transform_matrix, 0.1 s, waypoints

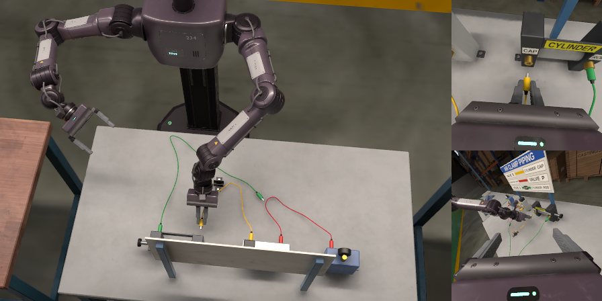R 507 -247 324, 45 81 -39, 73 -58 -36, 110. L 685 115 65, 64 0 -77, 0 -100 0, 13. Base. Camera 1311 287 1954, -44 -5 -90, -10 99 -1
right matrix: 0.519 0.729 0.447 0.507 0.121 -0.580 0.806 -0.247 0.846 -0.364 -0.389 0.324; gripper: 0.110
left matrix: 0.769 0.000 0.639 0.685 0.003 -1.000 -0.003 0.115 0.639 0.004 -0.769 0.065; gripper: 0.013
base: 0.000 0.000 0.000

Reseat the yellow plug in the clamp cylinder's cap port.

right matrix: 0.518 0.729 0.447 0.506 0.121 -0.580 0.806 -0.248 0.847 -0.363 -0.389 0.324
left matrix: 0.767 0.000 0.642 0.712 0.002 -1.000 -0.003 0.113 0.642 0.004 -0.767 0.066; gripper: 0.000
base: -0.001 0.000 0.001
